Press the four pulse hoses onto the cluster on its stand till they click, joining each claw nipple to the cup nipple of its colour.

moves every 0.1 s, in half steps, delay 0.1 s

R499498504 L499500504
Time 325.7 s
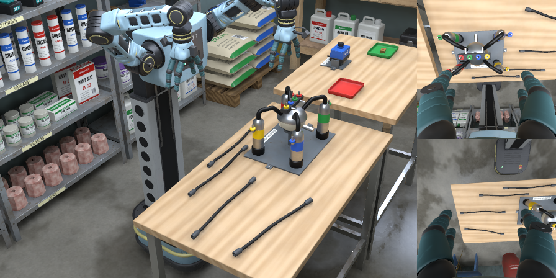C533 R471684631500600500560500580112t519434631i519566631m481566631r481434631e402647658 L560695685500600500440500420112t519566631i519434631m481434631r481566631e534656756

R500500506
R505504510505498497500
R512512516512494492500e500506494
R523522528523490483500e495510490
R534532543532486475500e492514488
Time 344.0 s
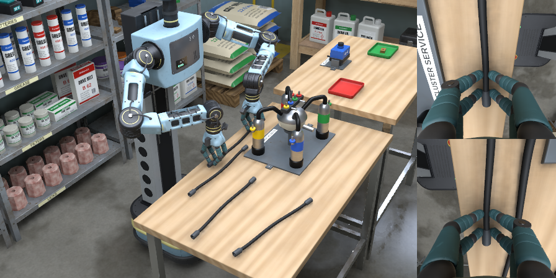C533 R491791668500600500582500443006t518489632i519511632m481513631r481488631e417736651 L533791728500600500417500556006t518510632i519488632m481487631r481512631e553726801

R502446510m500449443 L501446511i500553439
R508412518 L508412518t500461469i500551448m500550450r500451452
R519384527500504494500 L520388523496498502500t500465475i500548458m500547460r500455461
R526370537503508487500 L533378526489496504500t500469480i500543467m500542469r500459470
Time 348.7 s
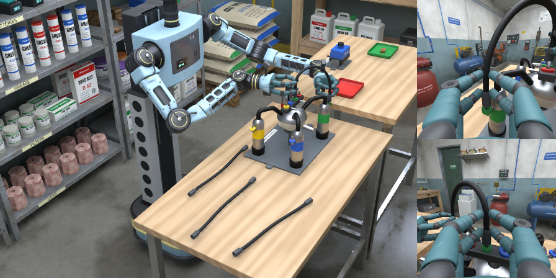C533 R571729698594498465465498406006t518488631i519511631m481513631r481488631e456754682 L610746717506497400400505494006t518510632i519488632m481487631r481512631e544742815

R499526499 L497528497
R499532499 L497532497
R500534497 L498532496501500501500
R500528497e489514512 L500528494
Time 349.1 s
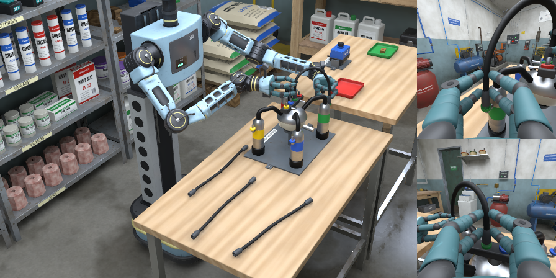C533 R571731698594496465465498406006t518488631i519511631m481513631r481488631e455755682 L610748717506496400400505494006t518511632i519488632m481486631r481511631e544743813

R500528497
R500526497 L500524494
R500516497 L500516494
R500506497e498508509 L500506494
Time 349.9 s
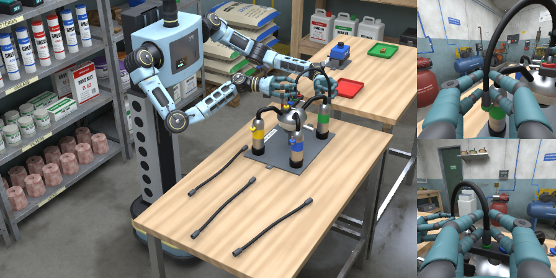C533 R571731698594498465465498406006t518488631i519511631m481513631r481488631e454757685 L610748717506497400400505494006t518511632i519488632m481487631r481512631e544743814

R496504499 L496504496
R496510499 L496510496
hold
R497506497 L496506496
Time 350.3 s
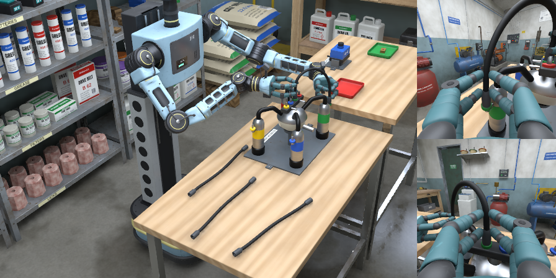C533 R571731698594498465465498406006t518488631i519511631m481513631r481488631e454757685 L610748717506497400400505494006t518511632i519488632m481486631r481512631e544743814

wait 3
Rt500539470i500451449m500451451r500548452 Lt500461469i500550448m500550449r500452451
Rt500520487i500469477m500469479r500530479 Lt500481487i500532477m500533478r500470479
Rt500493498i500504497m500503498r500497498 Lt500508498i500497497m500498497r500504498
Rt500482500i500519500m500517500r500483500 Lt500519500i500482500m500484500r500518501
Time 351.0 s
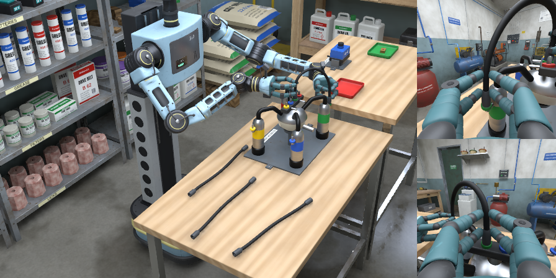C533 R571731698594498465465498406008t518487630i519511630m481513631r481486630e454757685 L610748717506497400400505494008t518512630i519488631m481485631r481512630e544743814

Rt500480500i500523500m500520500r500481500 Lt500521501i500478500m500482500r500521501
Rt500485501m500518501r500481501 Lt500516501i500479500m500482500r500519501
Rt500495500i500508500r500492500 Lt500505500i500491500m500492500r500508500
Rm500510500r500499500 L497496500i500499500m500499500r500501500
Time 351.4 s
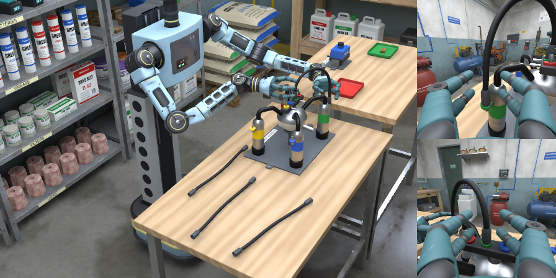C533 R571732698594498465465498406047t518468631i519531631m481530631r481468631e454757685 L610749716506497400400504494048t518532631i519467631m481468631r481532631e543743814

R493498499t500502500m500506500 L497496503t500498500
R486494504 L498494509
R472488507500498503500 L496490520
R458482511498496506500m500500501 L492484530
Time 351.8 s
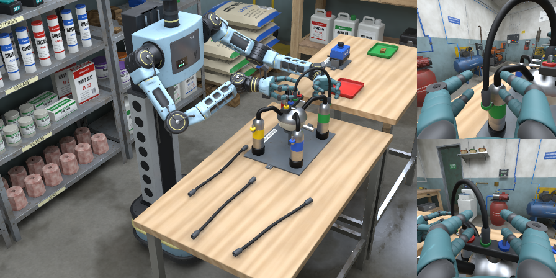C533 R569731698594499465465498406045t518470631i519531631m481535631r481469631e453758685 L610748717506497400400504494045t518530631i519469631m481470631r481530631e543743815

R449478503494490516500m500496500 L481478537503502500500
R447480493490482529500m500495500e479476439 L465470536508504499500
R443486479487474542500e479458415 L445466526514508499500
R440494468486468552500e474442400 L424462510518512500500e503464569
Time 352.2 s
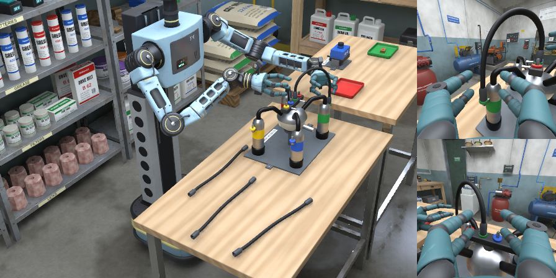C533 R561728698596511473474489404044t518470631i519531631m481532631r481469631e449755677 L606744723505501400400505495044t518530631i519469631m481470631r481530631e542742825

R428502458484466558500e461432396 L410458496521516500500
R417508448482464559500e448424398 L404456485521516500500
R404516442484462561500 L402458478521516500500
R395524434484462561500 L400458471521516500500
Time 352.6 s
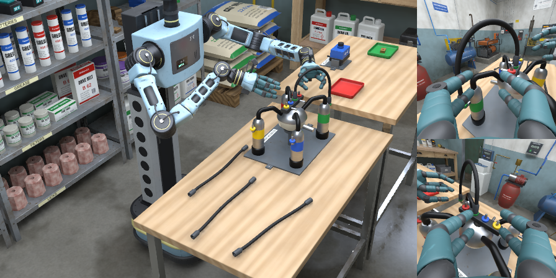C533 R548730690591540489500475403044t518470631i519531631m481531631r481470631e441744660 L591737722497513401400505504044t518530631i519470631m481470631r481530631e543734835

R390530432484462561500 L402460466521516500500
R387538429483464562500 L403462465521514500500
R385544431483464562500 L406464462521514500500
R388552430483464562500 L404468461521514500500
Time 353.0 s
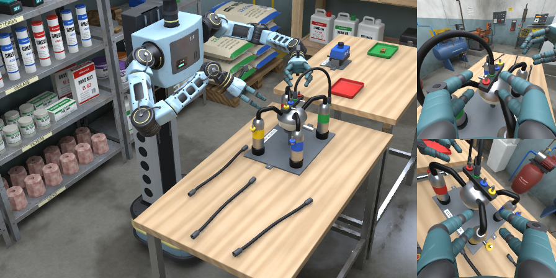C533 R527738678570572502533471410044t518470631i519531631m481531631r481470631e427733650 L573731715488527405401503514044t518530631i519470631m481470631r481530631e546726837

R395558434484462561500 L404470458521514500500
R404564439484464561500 L404474455521514500500
R416572444483464562500 L404482455518514500500
R428578452483464562500 L405492456517512499500
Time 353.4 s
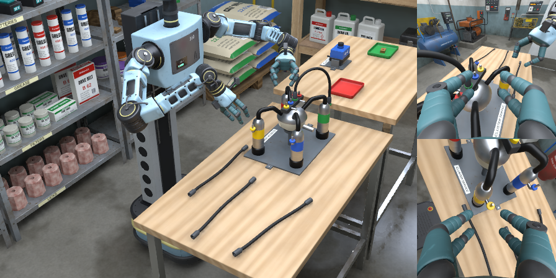C533 R513748669545589506557477421044t518470631i519531631m481531631r481470631e419726647 L559727708481537409402501521044t518530631i519470631m481470631r481530631e550722831

R445584462484464561500 L407504460513510501500e517486459
R463588473484466558500 L413518466e512494468
R479584481485470551500 L428526476e506502478
R491568492488478540500 L445530486
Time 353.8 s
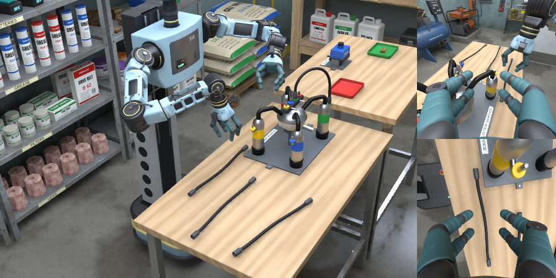C533 R504765663509600503578495438044t518470631i519531631m481531631r481470631e425728647 L543730702478542412403500525044t518530631i519470631m481470631r481530631e552721826

R497546497490486526500 L467522495
L482514500
L492504501
hold
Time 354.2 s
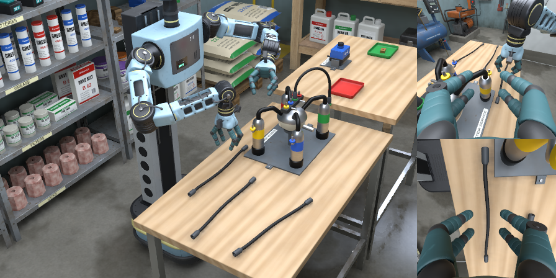C533 R504769663500600500581500441044t518470631i519531631m481531631r481470631e430729648 L540733701477542412403500525044t518530631i519470631m481470631r481530631e552722825

R499500501500500500500
hold
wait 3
R500498503 L500500503
hold
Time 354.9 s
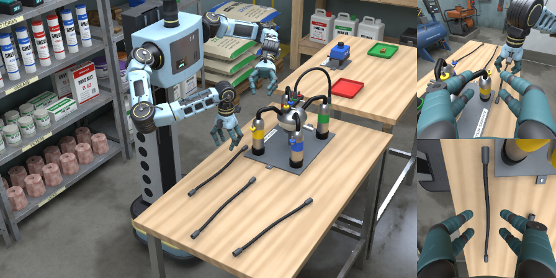C533 R504769663500600500581500441044t518470631i519531631m481531631r481470631e430729648 L540733701477542412403500525044t518530631i519470631m481470631r481530631e552722825

hold
hold
hold
R496526502t500505500i500496500m500495500r500504500
R495554503
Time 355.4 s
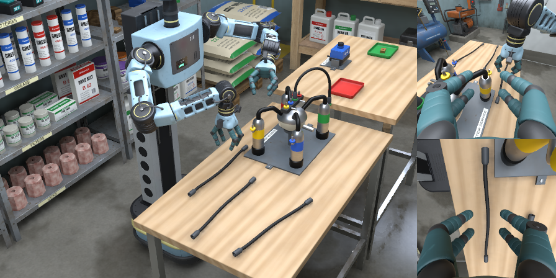C533 R504770663500600500581500441043t518471631i519530631m481530631r481470631e430729648 L540733701477542412403500525044t518530631i519470631m481470631r481530631e552722825

R493582505i500496500r500504500
R492592506t500503500i500496500m500496500r500504500
R493582505t500503499i500495499m500495499r500505499
R493566505t500513496i500480494m500479494r500520494
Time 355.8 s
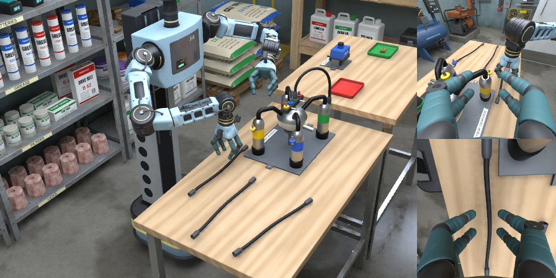C533 R503784664500600500581500441033t518476631i519525631m481525631r481475631e428734650 L540733701477542412403500525044t518530631i519470631m481470631r481530631e552722825

R492546506t500505499i500493499m500492498r500507499
R485532511t500513497i500481494m500481494r500519494
R473518519t500493503i500509503m500510503r500491503
R463508526e474494496 L496500502501500499500
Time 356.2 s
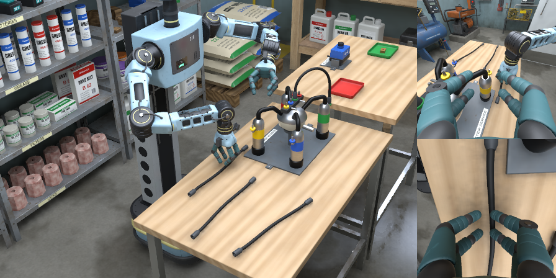C533 R501790665501600499581499441015t518483630i519514628m481515628r481486628e426736651 L540733701477542412403500525044t518530631i519470631m481470631r481530631e552722825

R455506533i500514504m500514504 L490506499508502497500
R452508533i500510503m500510503 L483514495515502495500
R459502528 L471530488528504490500
R465490522m500496501 L458544484539506486500
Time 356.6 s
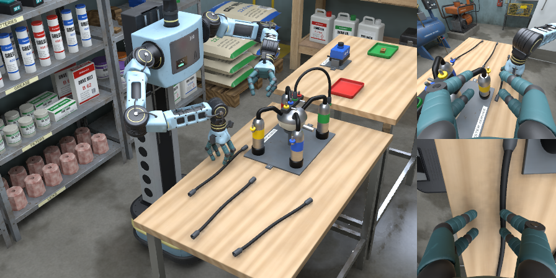C533 R496789669502600498581497441042t518477631i519534632m481535632r481477631e420734650 L538735701477549416403500526044t518530631i519470631m481470631r481530631e553721822

R472474502503498505500i500491499m500490500 L445552481548508481500
R474456475503496505500i500490499m500489500 L441556480554510478500
R474444442503494503500m500493499 L441558480557510478500
R467440417501492501500 L441560480557510478500
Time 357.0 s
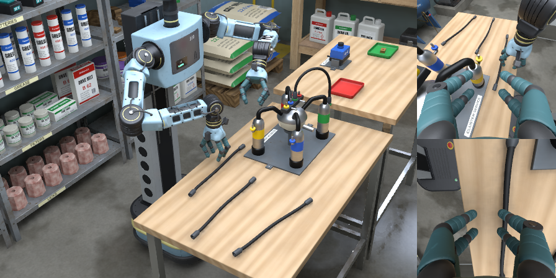C533 R491784667500600500582500443032t518477631i519525632m481525632r481476631e417731648 L529746698480573435405502532044t518530631i519470631m481470631r481530631e555718807

R461440402500490500500 L441560480557508478500
R458442396500490500500 L438560480557510478500
R457450392500488500500 L438562480557510478500
R456460389499488501500 L439562478557510478500
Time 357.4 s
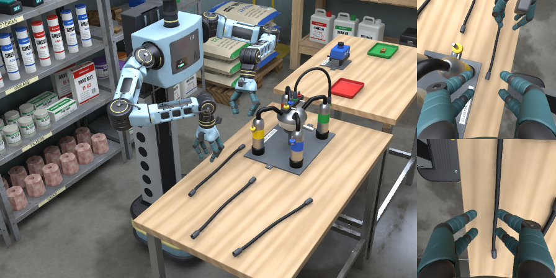C533 R485774649501600500585500448031t518477631i519524632m481523632r481476631e408722647 L519757694487592464408502538044t518530631i519470631m481470631r481530631e552714786

R456470387499488501500 L441560480554508478500e438478371
R456478389499488501500 L445556481550508480500
R460482400500490500500 L454546486539506483500
R467486417499492499500 L467532492529506488500
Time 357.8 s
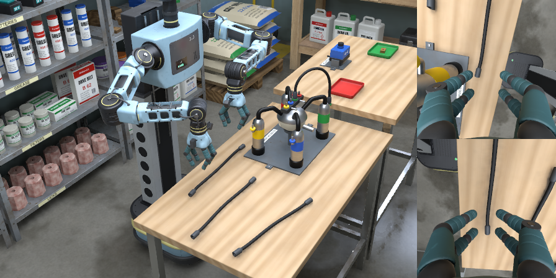C533 R477770630500600501589500454031t518477631i519524632m481523631r481476631e402717646 L510767691498600494410501543044t518530631i519470631m481470631r481530631e541711765

R478490449 L481518497
R489494477497498500500
hold
hold
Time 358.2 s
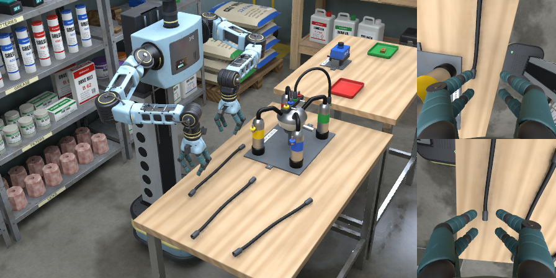C533 R475769623500600500590500456031t518477631i519524632m481523631r481476631e401716647 L508769690500600501410500544044t518530631i519470631m481470631r481530631e537711761

hold
hold
R499512504500502500500 L504512498500508500500t500506500i500494500m500494500r500506500
R499528504500504500500 L510528495500516500500
R498554506500506500500 L515554489500526500500i500495500
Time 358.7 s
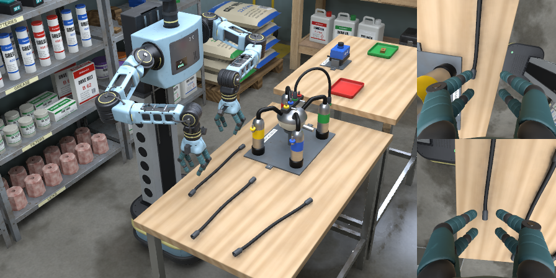C533 R474770623500600500589500455031t518477631i519524632m481523631r481476631e401716647 L508770690500600500411500546049t518532631i519468631m481468631r481532631e537712761

R496572504500506500500 L518572486499532501500
R496580504499506501500 L516578488497526500500
R496574502 L512574492497518500500
R497562503 L507562498499508499500
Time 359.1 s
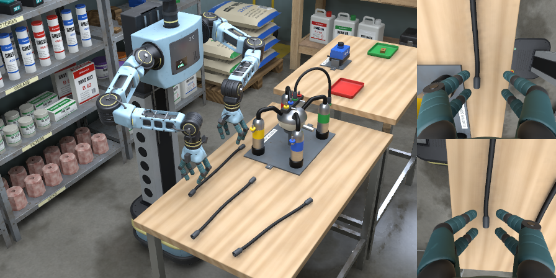C533 R474782624500600500588500452031t518477631i519524632m481523631r481476631e402720647 L511782688500600500420499560055t518536631i519464631m481464631r481536631e535718760

R499550504 L501550501
R500536503 L500536503
R500524503e506502500 L500524503
R499512501 L500514503
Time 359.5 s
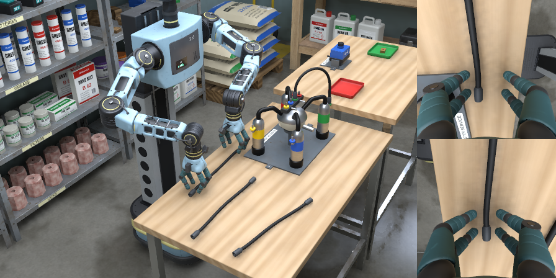C533 R474791624499600500588500452031t518477631i519524632m481523631r481476631e403722648 L511790687500600500421500562055t518536631i519464631m481464631r481536631e533722760

hold
hold
hold
Rt500506500i500495500m500494500r500505500 Lt500495500i500505500m500505500r500495500
hold
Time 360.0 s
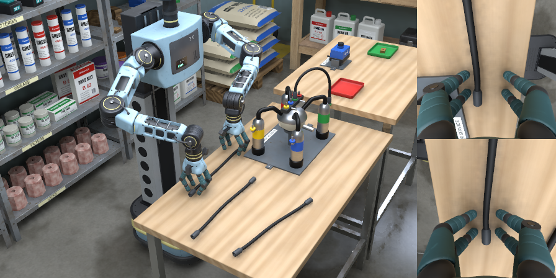C533 R474791624500600500588500452030t518477631i519523631m481523631r481477631e403721647 L511792687500600500421500562055t518536631i519464631m481464631r481536631e533722760

Ri500494500 Li500505500m500505500r500495500
Rt500506500i500494500m500494500r500505500 Lt500495500i500505500m500505500r500495500
Rt500506500i500494500m500494500r500504500 Lt500495500i500505500m500505500r500495500
Rt500506500i500494500m500494500r500504500 Lt500495500i500505500m500505500r500495500
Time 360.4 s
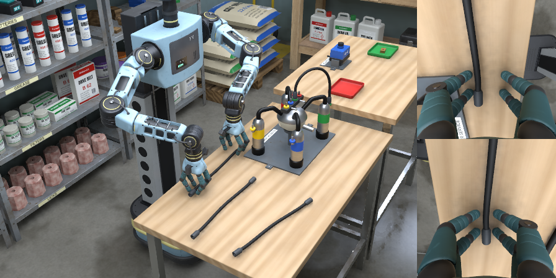C533 R474791624500600500588500452018t518483631i519517631m481517631r481482631e403721647 L511792687500600500421500562044t518530631i519470631m481470631r481530631e533722760

Rt500506500i500494500m500494500r500505501 Lt500495500i500505500m500505500r500495500
Rt500506500i500494500m500499500r500499500 Lt500495500i500505500m500505500r500495500
Rt500507499i500494499m500499499 Lt500495500i500505500m500505500r500495500
Rt500508499i500493499r500499499 Lt500495500i500505500m500505500r500495500
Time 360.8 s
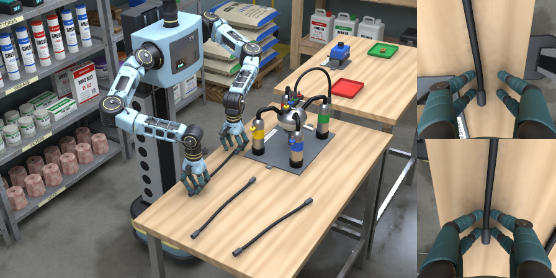C533 R474791624500600500588500452009t518488632i519513632m481515632r481484632e403721647 L511792687500600500421500562033t518525631i519475631m481475631r481525631e533722760

Rt500504498i500496498m500496498r500503499 Lt500495500i500505500m500505500r500495500
Rt500520489i500471484m500472486r500528487 Lt500495500i500505500m500505500r500495500
Rt501534476i500453461m500454464r500546466 Lt500495500i500505500m500505500r500495500
Rt501542463i500447440m500448443r500552445 Lt500495500i500505500m500505500r500495500
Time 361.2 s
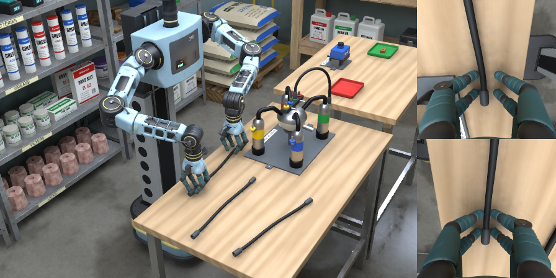C533 R474791624500600500588500452007t518489632i519512632m481512631r481486631e403721647 L511792687500600500421500562021t518519631i519481631m481481631r481519631e533722760

Rt501542464 Lt500495500i500505500m500505500r500495500
Lt500495500i500505500m500505500r500495500
Lt500495500i500505500m500505500r500495500
R500502503500500500500 Lt500495500i500505500m500500499r500500499
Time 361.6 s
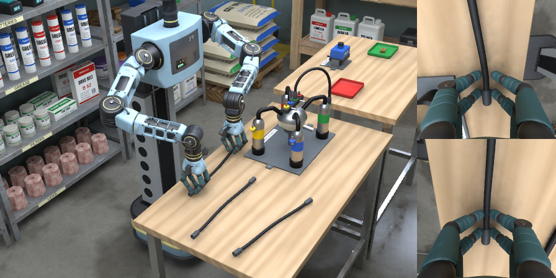C533 R474791624500600500588500452006t518489631i519512631m481512631r481486630e403721647 L511791687500600500421500562012t518513631i519486631m481485631r481515631e533722760

Lt500495500i500506500m500499500
Lt500494499r500500499
Lt500495499i500505499
Lt501481490i500527485m500526487r500474488
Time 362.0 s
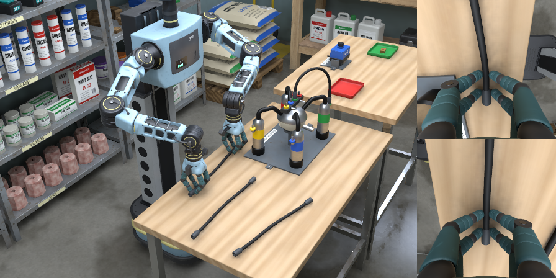C533 R474791624500600500588500452006t518489631i519512631m481512631r481487630e403721647 L511791687500600500421500562009t518512632i519487632m481484631r481516631e533722760

Lt501467477i500546462m500545465r500455467
Ri500449441 Lt501458463i500553439m500552444r500449445
Lt501459464i500552440m500551445r500450446
hold
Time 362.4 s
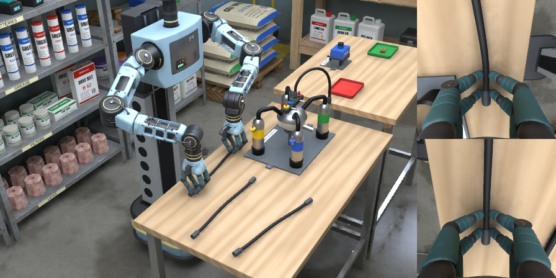C533 R474791624500600500588500452006t518489631i519511631m481512631r481487630e403721647 L512791687500600500421500561006t518511631i519488632m481487631r481512630e533722760

Lt501459465r500451447
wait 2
R492486501500502500500 L492488501i500551441
R487470499500504497500 L484472500497498500500e503484497
R486440498501510487500 L476448500489494501500e517474507
R492416503501518477500 L475430504479488503500
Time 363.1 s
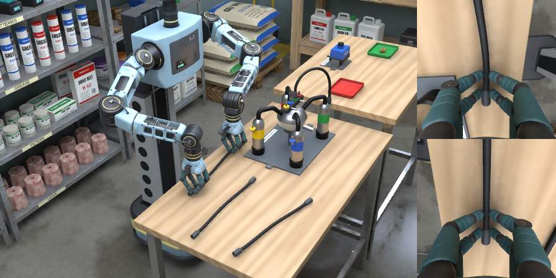C533 R473789623501600500587499450006t518489631i519511631m481512631r481487630e400719648 L510789687500600499421501561006t518511631i519488631m481487631r481512630e534720760

R512400511504528466500 L485422511468482503500
R537392519506536457500 L500420516459478504500
R563392526506540451500 L517420520454476504500
R577394531505540449500 L530422524452476506500
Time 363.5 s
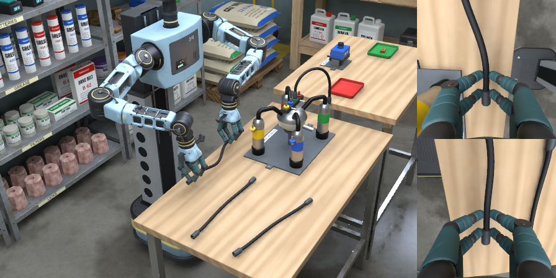C533 R478770625524597500573482434006t518489631i519511631m481512631r481486630e392710649 L509775688500597477414512550007t518511631i519488631m481487631r481512630e543716769

R587400534505540449500 L541426523455476506500
R592404538507538450500 L550428525455476506500e545490591
R597406541506538451500 L557430523456476504500e540490594
R602410542506538451500 L561432522456478504500
